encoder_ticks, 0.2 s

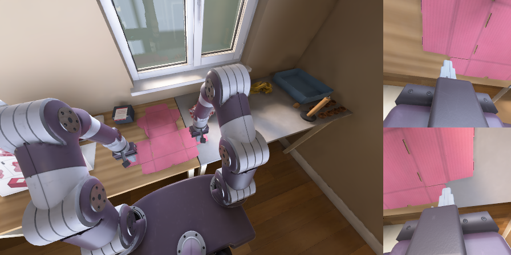R joints 1 15 25 118 4 21 -5, 369 -188 860, 2 2 -100, 0 -100 -2, 0. L joints 0 17 21 120 5 21 -5, 367 182 862, 0 -3 -100, 1 -100 3, 0. Torso joints 648. Base. Camera 11 -24 1514, 55 -20 -81, -33 -94 0
2059,2222,2335,3388,2094,2284,1993,0,2048,2245,2292,3411,2108,2289,1996,0,648,0,0,2048

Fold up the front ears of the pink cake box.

2059,2168,2379,3445,2047,2241,2037,0,2044,2214,2300,3490,2054,2239,2051,0,652,0,0,2048
